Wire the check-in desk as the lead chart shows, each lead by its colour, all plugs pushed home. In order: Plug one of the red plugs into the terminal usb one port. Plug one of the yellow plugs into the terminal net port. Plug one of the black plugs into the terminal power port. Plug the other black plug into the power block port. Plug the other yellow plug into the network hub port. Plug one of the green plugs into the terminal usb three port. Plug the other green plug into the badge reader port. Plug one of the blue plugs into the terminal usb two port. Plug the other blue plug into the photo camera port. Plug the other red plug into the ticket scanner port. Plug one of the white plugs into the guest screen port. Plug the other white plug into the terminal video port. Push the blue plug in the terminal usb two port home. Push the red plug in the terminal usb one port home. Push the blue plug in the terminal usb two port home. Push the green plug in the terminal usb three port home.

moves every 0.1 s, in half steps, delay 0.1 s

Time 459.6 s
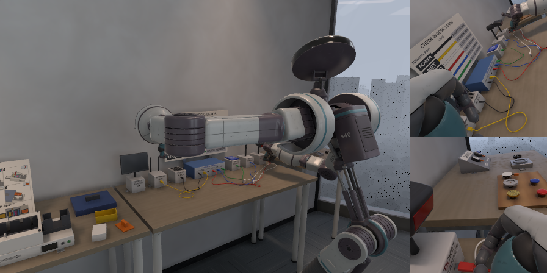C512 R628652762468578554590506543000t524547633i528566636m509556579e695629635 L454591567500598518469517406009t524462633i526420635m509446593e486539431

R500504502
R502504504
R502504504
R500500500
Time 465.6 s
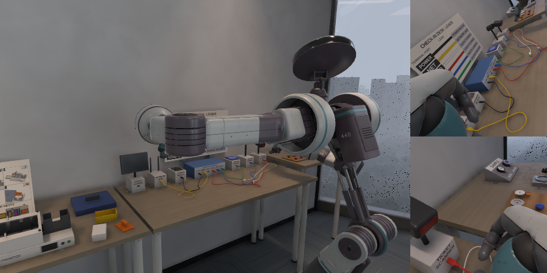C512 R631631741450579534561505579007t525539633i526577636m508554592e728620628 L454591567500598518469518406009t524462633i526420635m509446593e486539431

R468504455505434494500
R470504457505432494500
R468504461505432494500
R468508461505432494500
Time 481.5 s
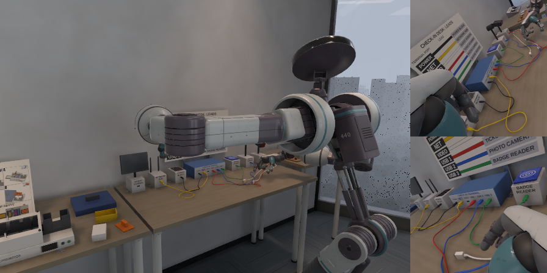C512 R599644675451557434421504562070t524498654i521621655m509555592e738613628 L454591567500598518469517406009t524462633i526420635m509446593e486539431

hold
hold
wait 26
Rt499507501i500496501
R498502500t499510501i500493501
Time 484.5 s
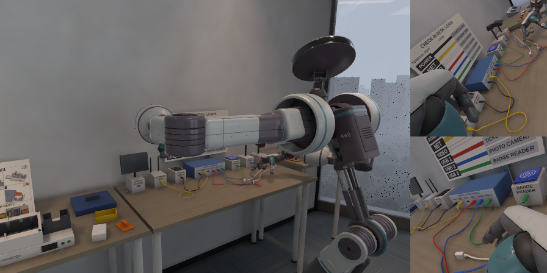C512 R599644675451557434421504562083t522487652i521626654m509555592e738613628 L454591567500598518469517406009t524462633i526420635m509446593e486539431

R496504498t500512501i500491500
R496506498t500511500i500493499
R496506498t500511500
R496506498t500511500i500495499
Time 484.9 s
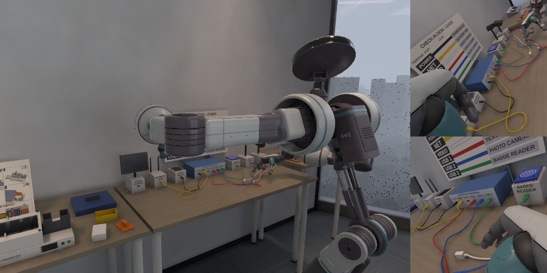C512 R598645675451557434421504562062t522502653i521613655m509555592e737614628 L454591567500598518469517406009t524462633i526420635m509446593e486539431

R496506498t500511500i500493500
R496506498t500511500i500490500
R496506496t500510500i500489500
R496506496t500509500i500489500
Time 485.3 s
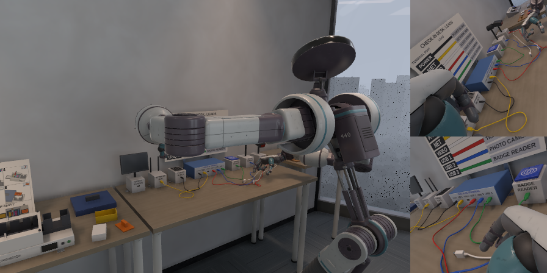C512 R597647675451557434421504562044t521515653i522604655m509555592e736615628 L454591567500598518469517406009t524462633i526420635m509446593e486539431

R496506498t500509500i500489500
R496506498500502500500t500509500i501489500
R496506498t500509500i501489500
R496508498t500509500i501489500
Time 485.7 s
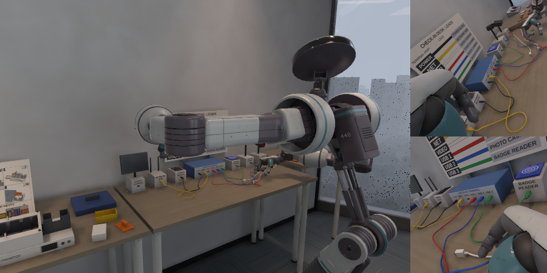C512 R596648674451557434422504562029t521525653i522592655m509555592e736615627 L454591567500598518469517406009t524462633i526420635m509446593e486539431

R498508500t500504500i501494500
R498506498t500503500i500496500
R496506498i500498500
R496508498t501506498i501493498m500500499
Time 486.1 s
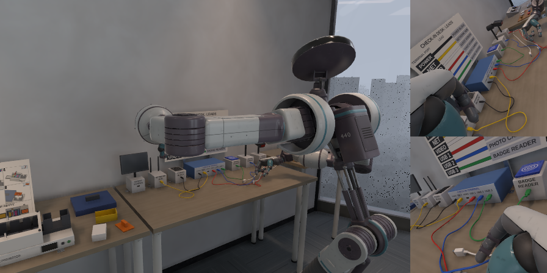C512 R596649673451557434422504562017t521532654i523582655m509555592e736616627 L454591567500598518469517406009t524462633i526420635m509446593e486539431

R498508498t500503500i500499500m500500501
R498508498i500501500
R498508498
R498508498
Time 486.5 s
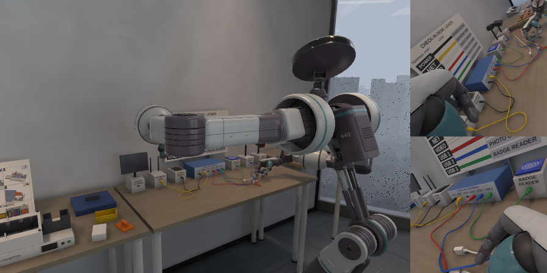C512 R595651673451557434422504562012t522535653i523580655m509554593e735617626 L454591567500598518469517406009t524462633i526420635m509446593e486539431

R498508498
R498508500
R500506500
R500504500
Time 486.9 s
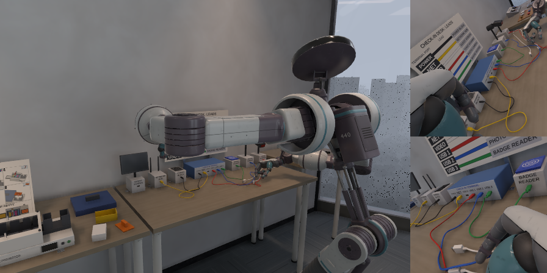C512 R595653673451557434422504562013t522535654i523581655m509555593e734618626 L454591567500598518469517406009t524462633i526420635m509446593e486539431

R500504500500502500500
hold
hold
hold
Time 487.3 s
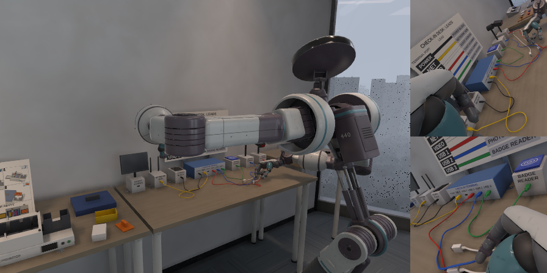C512 R595653673450557435422504563013t522535654i523581655m509555593e735618626 L454591567500598518469517406009t524462633i526420635m509446593e486539431

R500504500
R500510498
R494516495
R487520493
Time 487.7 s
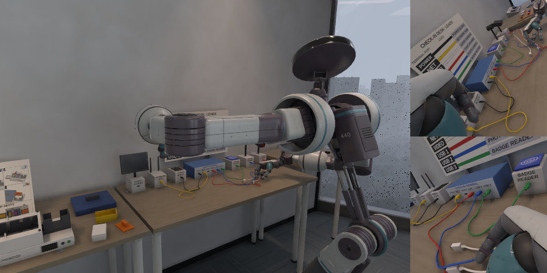C512 R595655672450557435422504563013t522535654i523581655m509555593e734619625 L454591567500598518469517406009t524462633i526420635m509446593e486539431

R481514488
R475506485
R474502483
R476502481
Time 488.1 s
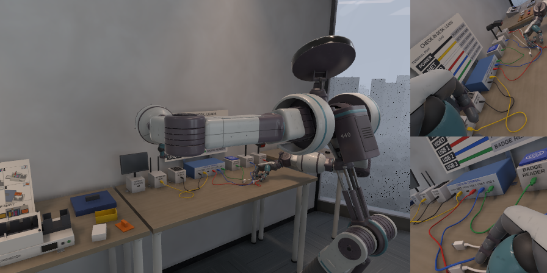C512 R590657670450557435422504563013t522535654i523581655m509555593e732621625 L454591567500598518469517406009t524462633i526420635m509446593e486539431

R478500480
R478500480
R482500480
R487500485
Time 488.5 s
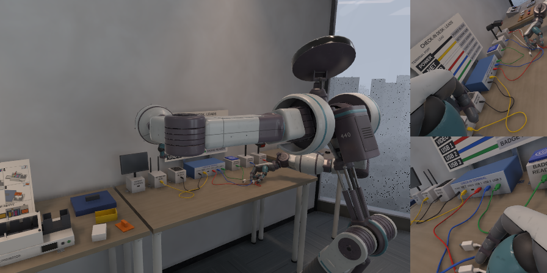C512 R585658665450557435422504563013t522535654i523581655m509555593e730623624 L454591567500598518469517406009t524462633i526420635m509446593e486539431

R493500489
R495500491
hold
hold
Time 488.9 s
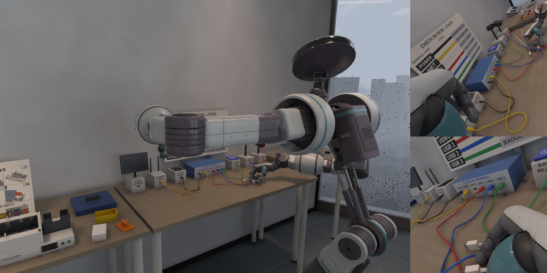C512 R584657663450557435422504563013t522535654i523581655m509555593e729623624 L454591567500598518469517406009t524462633i526420635m509446593e486539431

hold
R498500500t500504500i500498501
R496500502t500506500i500496501
Ri501495500
R500502500t500506500i501493500
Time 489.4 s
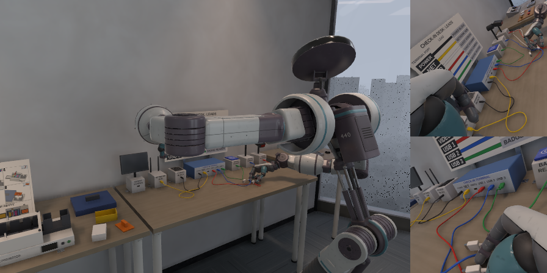C512 R583658663450557435422504563006t522540654i523578656m509555593e729623624 L454591567500598518469517406009t524462633i526420635m509446593e486539431

Rt500505500i501493500
R500500500t500505500i501494500
Rt500505500i501494500
Rt500505498i501493498m500500499
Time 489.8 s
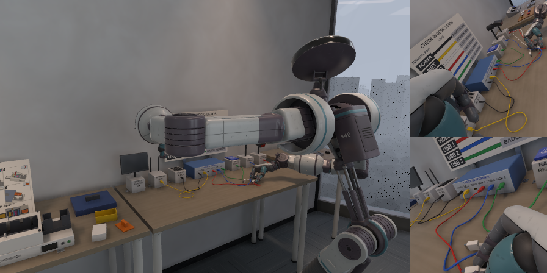C512 R584658663450557435422504563000t522544654i524572656m509555593e729623624 L454591567500598518469517406009t524462633i526420635m509446593e486539431

Rt501514496i502484495m500500496
Rt502522492i504476491m500499496
Rt502525491i504475490m500500496
Rm500500496
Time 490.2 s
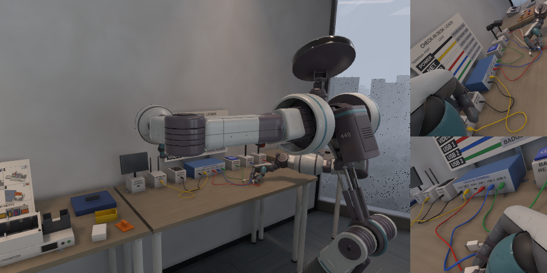C512 R584658663450557435422504563000t522545654i525570656m509554590e729623624 L454591567500598518469517406009t524462633i526420635m509446593e486539431

Rm500500496
Rt503526490i505474489m500500496
R502494500t503527489i505472488m500500496
R504488500500502500500t503528489m500500496e512486505
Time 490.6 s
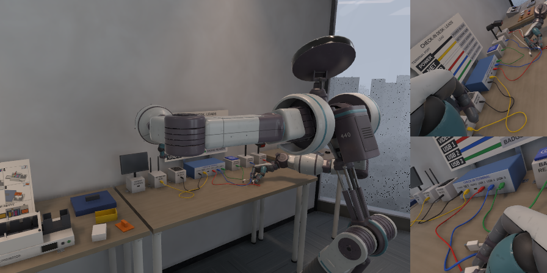C512 R584658663450557435422504563000t521545653i524570656m509554585e729623624 L454591567500598518469517406009t524462633i526420635m509446593e486539431

R506476501500508500500i505471488m500500496e520480506
R508466499500512500500
R511456489500514500500m500501497
R514448477500518500500
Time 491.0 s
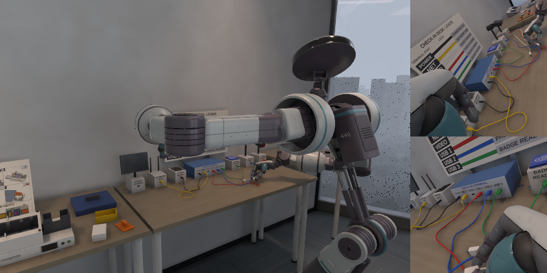C512 R585652663446557438427504568000t521546653i526570656m509555580e733620625 L454591567500598518469517406009t524462633i526420635m509446593e486539431

R516446459500520500500
R516450445500522500500
R514460437500522500500
R510468439500518500500
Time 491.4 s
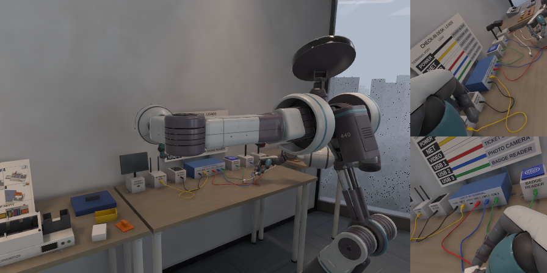C512 R588641654438558447438504578000t521546653i526570656m509555579e744612622 L454591567500598518469518406009t524462633i526420635m509446593e486539431

R507478454500514500500
R503488474500508500500
R501496488
hold
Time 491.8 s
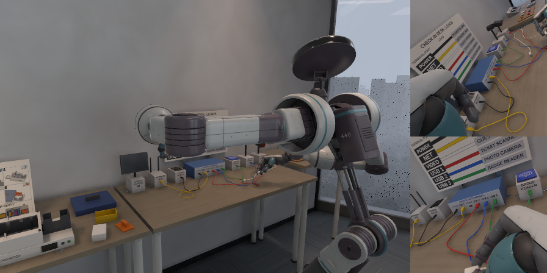C512 R589636646433558453445504584000t521546653i526570656m509555579e750613615 L454591567500598518469518406009t524462633i526420635m509446593e486539431

hold
hold
hold
B500502500
B500505500
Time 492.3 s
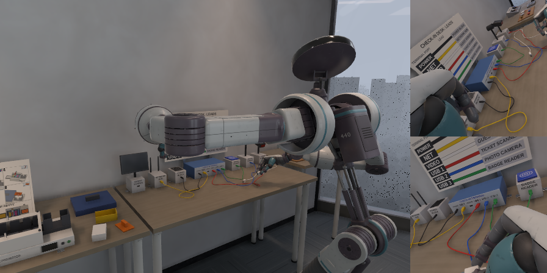C512 R589636646433558453445504583000t521546653i526570656m509555579e750613615 L454591567500598518469517406009t524462633i526420635m509446593e486539431

B499508500
R498500500500502500500 B499512500
B498516500
R498500498500500500500 B498519500
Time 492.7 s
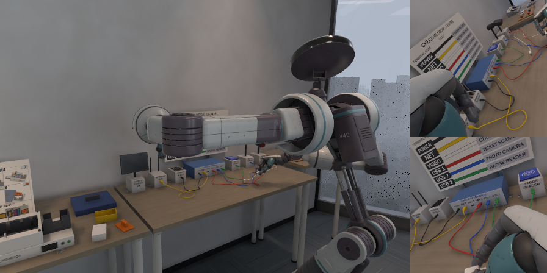C512 R587637644433558453445504584000t521546653i526570656m509555579e747614612 L451591566500598518469517406009t524462633i526420635m509446593e483539429

B498522500
B498524500
B498527500
B497530501
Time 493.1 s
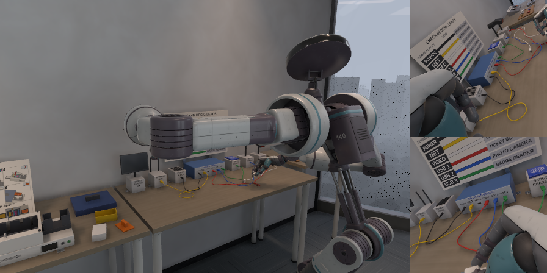C512 R580637638433558453445504584000t521546653i526570656m509555579e740614606 L444591559500598518469517406009t524462633i526420635m509446593e476539423

B497532501
B497534500
B497535500
B497537500
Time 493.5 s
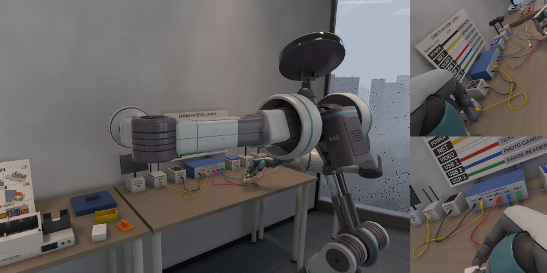C512 R569637629433558453445504584000t521546653i526570656m509555579e729614598 L433591550500598518470517406009t524462633i526420635m509446593e466539414

B496538500
B496538500
B496539500
B497539501
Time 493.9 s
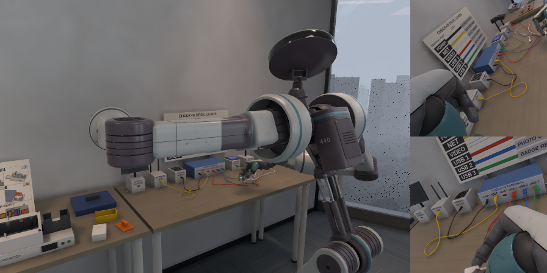C512 R556637619433558453445504584000t521546653i526570656m509555579e717614587 L421591540500598518470517406009t524462633i526420635m509446593e453539404

B497539501
B497538500
B496537500
B496536500
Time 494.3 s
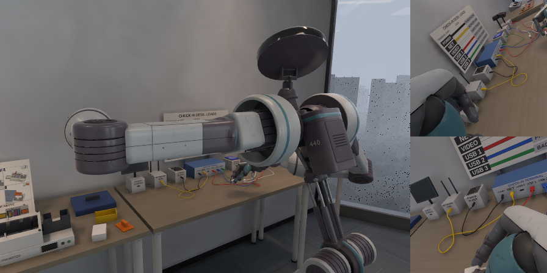C512 R541637607433558453445504584000t521546653i526570656m509555579e700614574 L406591528500598518470517406009t524462633i526420635m509446593e437539390

B497535500
B497533500
B497531500
B498528500
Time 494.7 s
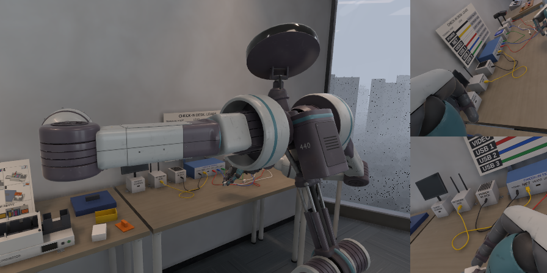C512 R531637598433558453445504583000t521546653i526570656m509555579e692614567 L396591519500598518470517406009t524462633i526420635m509446593e429539383

B498526500
B498523501
B498520501
B498517500
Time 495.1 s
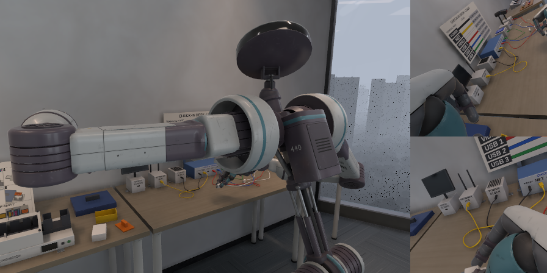C512 R522637591433558453445504583000t521546653i526570656m509555579e683614560 L387591512500598518470517406009t524462633i526420635m509446593e420539376

B499514500
B499510500
B499507500
hold
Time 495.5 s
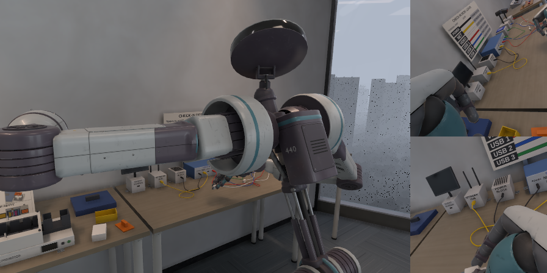C512 R517637586433558453445504583000t521546653i526570656m509555579e678614556 L382591507500598518470518406009t524462633i526420635m509446593e415539372

hold
hold
hold
hold
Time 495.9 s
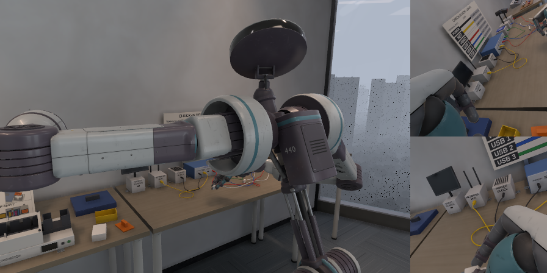C512 R517637586433558453445504583000t521546653i526570656m509555579e677614555 L382591507500598518470517406009t524462633i526420635m509446593e414539371

hold
hold
B500503500
B500507500
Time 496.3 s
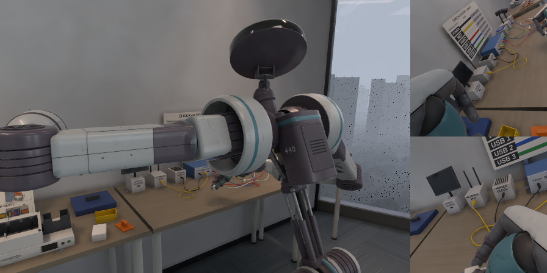C512 R517637586433558453445504583000t521546653i526570656m509555579e677614555 L381591507500598518470517406009t524462633i526420635m509446593e414539371

B499512500
B499517500
B499522500
B499526500
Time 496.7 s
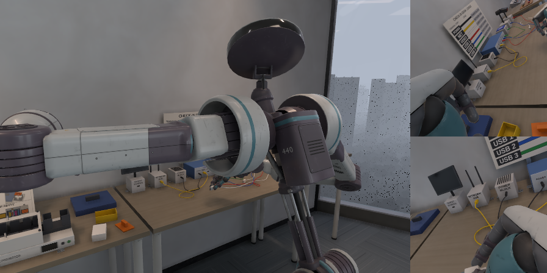C512 R513637583433557453445504583000t521546653i526570656m509555579e674614552 L378591504500598518470517406009t524462633i526420635m509446593e411539368

B499529500
B499531500
B499533500
B499535500
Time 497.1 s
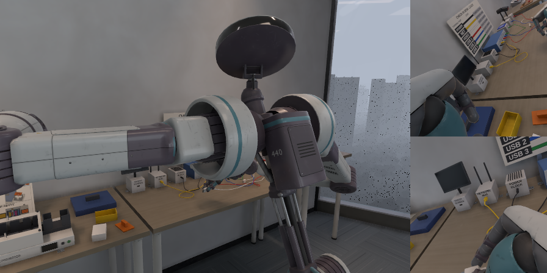C512 R502637575433557453445504583000t521546653i526570656m509555579e661614543 L367591496500598518470517406009t524462633i526420635m509446593e398539359

B499537500
B499538500
B499538500
B499537500
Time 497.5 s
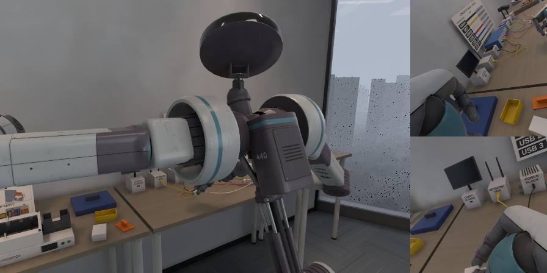C512 R489637565433558453445504583000t521546653i526570656m509555579e648614533 L353591486500598518470517406009t524462633i526420635m509446593e385539349

B498535500
B498534500
B499532500
B499529500
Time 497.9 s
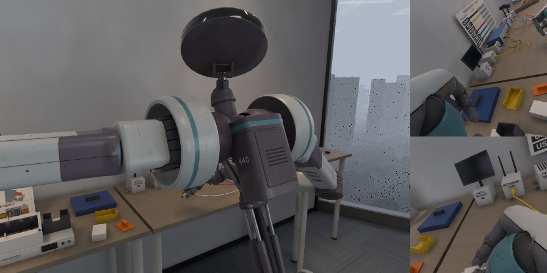C512 R478637557433558453445504583000t521546653i526570656m509555579e639614526 L343591478500598518470517406009t524462633i526420635m509446593e376539342

B499525500
B499521499
B500517499
B500513500
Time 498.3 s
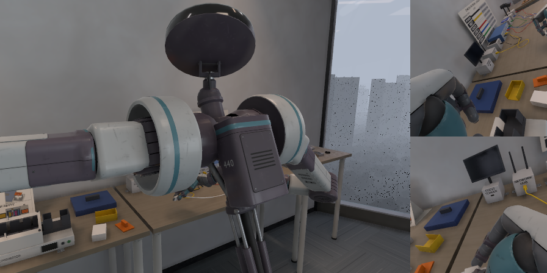C512 R469637550433558453445504583000t521546653i526570656m509555579e630614520 L333591471500598518470518406009t524462633i526420635m509446593e366539336

B500508501
hold
hold
hold
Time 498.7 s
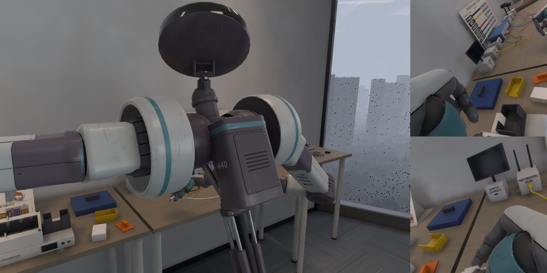C512 R465637548433558453445504583000t521546653i526570656m509555579e626614518 L330591469500598518470518406009t524462633i526420635m509446593e363539333

hold
hold
hold
hold
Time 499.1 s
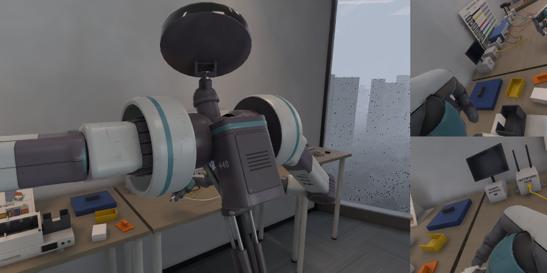C512 R466637548433558453445504583000t521546653i526570656m509555579e627614518 L331591469500598518470517406009t524462633i526420635m509446593e364539333

hold
R502494500
R500486502
R491478509
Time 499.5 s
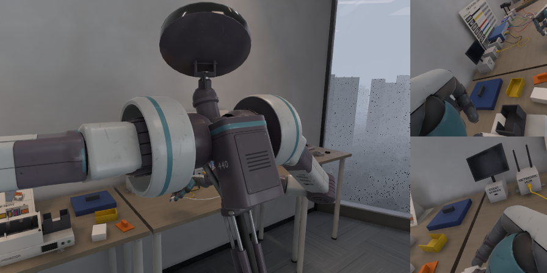C512 R466636548433558453445504583000t521546653i526570656m509555579e627613518 L331591469500598518470517406009t524462633i526420635m509446593e363539333

R484474519498502500500
R479478526496510502500
R477486530492516503500
R475494532488522503500
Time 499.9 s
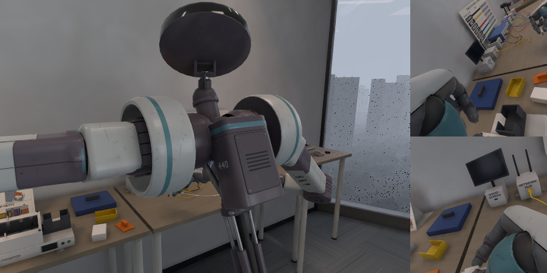C512 R462631553430556455449506586000t521546653i526570656m509555579e621618519 L330591469500598518470517406009t524462633i526420635m509446593e363539333

R475494534484528502500
R475496532481534504500
R475496532482536502500
R473498529480534500500
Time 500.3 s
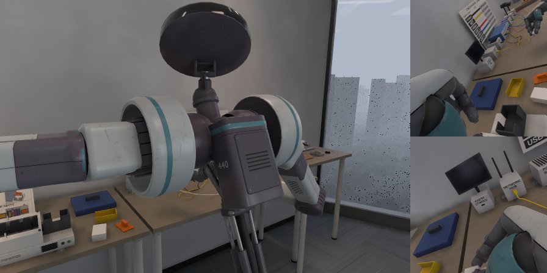C512 R457630560422550462465515592000t521546653i526570656m509555579e613628514 L331591469500598518470517406009t524462633i526420635m509446593e363539333

R473498529478534500500
R475500528476534500500
R475500528476534500500
R475500528476534498500
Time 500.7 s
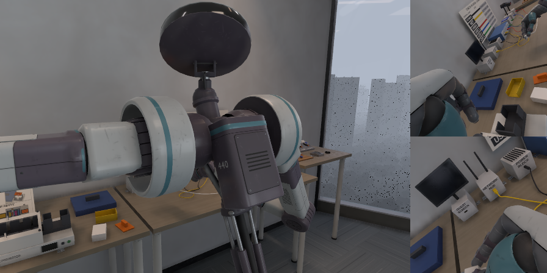C512 R451629567414544475488531594000t521546653i526570656m509555579e598640507 L331591469500598518470517406009t524462633i526420635m509446593e363539333

R475500526474532497500
R475498526472532497500
R475500526470530497500
R475500526470528497500
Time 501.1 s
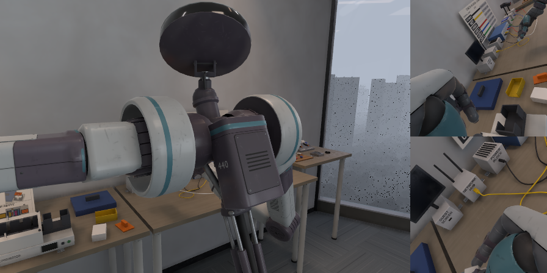C512 R446629573410541488510549587000t521546653i526570656m509555579e581648504 L331591469500598518470517406009t524462633i526420635m509446593e363539333

R475500526470528497500
R475500528468528497500
R475500528468526499500e424500516
R475502528468524501500e428498517
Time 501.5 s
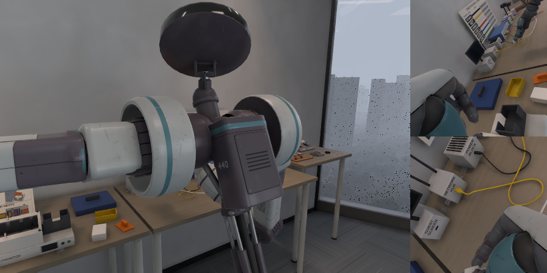C512 R441629579408540497527567569000t521546653i526570656m509555579e563651506 L331591469500598518470517406009t524462633i526420635m509446593e363539333

R477502528468524501500e426498513
R475504526468524503500e438492520
R475502528467524505500e460482536
R477504530467524505500e463482532
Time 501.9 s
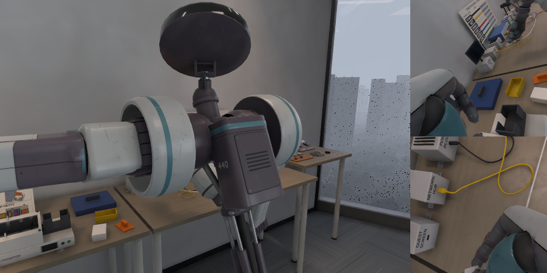C512 R435629586408538505537583541000t521546653i526570656m509555579e546649511 L330591469500598518470517406009t524462633i526420635m509446593e363539333

R479504530467522507500e465482529
R477508530467522509500e473482527
R477510530469522511500e483482530
R475508530469524513500e485484527
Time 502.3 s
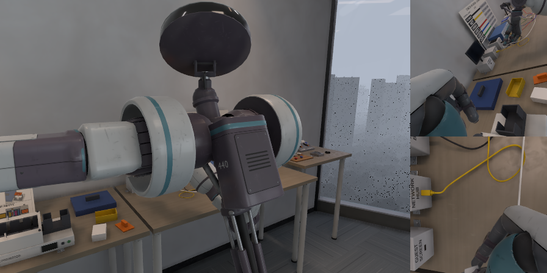C512 R431631592407535511537592516000t521546653i526570656m509555579e541646515 L331591469500598518470517406009t524462633i526420635m509446593e363539333

R477512530471524513500e473492511
R475512530473524513500e456498496
R473518529472524515500e451500487
R473520531474526516500
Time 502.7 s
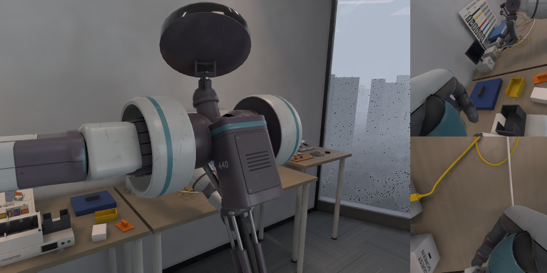C512 R425633599407529520528595489000t521546653i526570656m509555579e535644518 L331591469500598518470517406009t524462633i526420635m509446593e363539333

R475526532476526516500
R475532530478524516500
R477538526482522514500
R482542522489516509500
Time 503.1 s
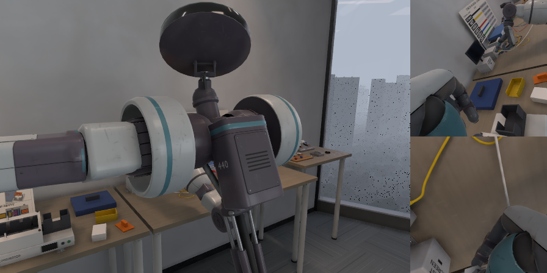C512 R419638607408523532512594467000t521546653i526570656m509555579e525644514 L331591469500598518470517406009t524462633i526420635m509446593e363539333

R488544519494510503500
R493534513
R495524510
R498512504
